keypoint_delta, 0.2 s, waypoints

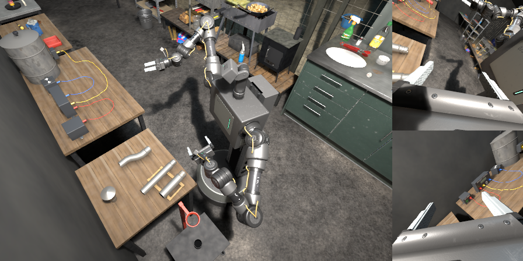R -328 886 1184, -96 11 -25, -20 34 92, 110. L 13 1034 672, -32 28 91, 85 -34 40, 110. Base. Camera 2109, 0 80 60, 100 0 0

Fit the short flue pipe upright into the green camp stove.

R500500500 L485497501453521496525569453 B500500500
